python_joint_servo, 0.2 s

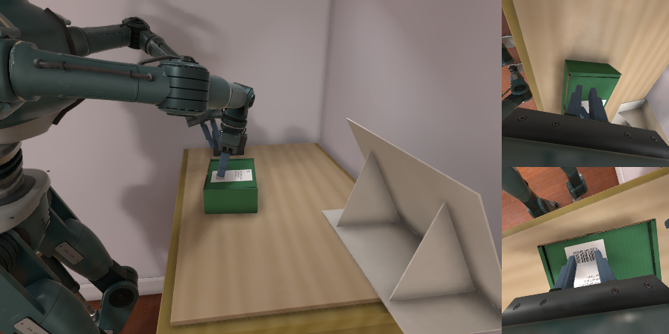R joints 81 -1 -99 60 -78 82 -108, 461 56 885, -25 6 -97, 23 97 0, 35. L joints 102 51 -122 114 78 -47 -39, 466 178 922, 28 -23 -93, 91 -24 34, 14. Torso joints 426. Base. Camera 321 -760 1237, 24 89 -39, 96 -27 0
right.servo_j([1.418, -0.014, -1.733, 1.040, -1.366, 1.429, -1.881])
right.gripper.move(0.035)
left.servo_j([1.785, 0.884, -2.123, 1.982, 1.358, -0.822, -0.681])
left.gripper.move(0.014)
torso.move(0.426)
base.move(0.000, 0.000, 0.000)

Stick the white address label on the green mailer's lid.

right.servo_j([1.402, -0.003, -1.745, 1.093, -1.381, 1.402, -1.839])
left.servo_j([1.785, 0.777, -2.107, 1.844, 1.518, -0.926, -0.764])
